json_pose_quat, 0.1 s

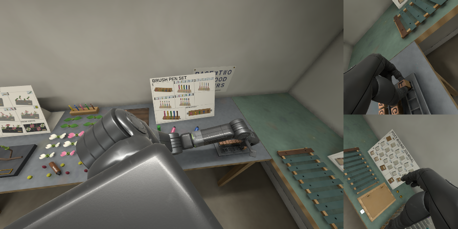R 444 -413 480, 0 0 -100, 100 0 0, 96, tips 15 -12 123, 21 106 124, 4 106 125, -13 107 122, -28 104 102. L 544 104 48, 8 4 -100, -90 42 -6, 1, tips 14 -36 124, 16 -60 125, 7 -45 63, -10 -43 56, -22 -42 51. Base. Head 57 48. Camera 35 63 670, 36 55 -75, 83 -55 0
{"right": {"position": [0.444, -0.413, 0.480], "rotation": [0.000, -0.708, -0.707, -0.001], "gripper": 0.096, "thumb": [0.015, -0.012, 0.123], "index": [0.021, 0.106, 0.124], "middle": [0.004, 0.106, 0.125], "ring": [-0.013, 0.107, 0.122], "little": [-0.028, 0.104, 0.102]}, "left": {"position": [0.544, 0.104, 0.048], "rotation": [0.045, -0.537, 0.843, -0.007], "gripper": 0.001, "thumb": [0.014, -0.036, 0.124], "index": [0.016, -0.060, 0.125], "middle": [0.007, -0.045, 0.063], "ring": [-0.010, -0.043, 0.056], "little": [-0.022, -0.042, 0.051]}, "base": [0.000, 0.000, 0.000], "head": [0.987, 0.845]}

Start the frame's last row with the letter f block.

{"right": {"rotation": [-0.001, -0.708, -0.707, -0.001]}, "left": {"position": [0.544, 0.105, 0.046], "gripper": 0.000, "thumb": [0.019, -0.067, 0.109], "index": [0.022, -0.029, 0.110], "ring": [-0.010, -0.042, 0.056], "little": [-0.021, -0.041, 0.052]}}
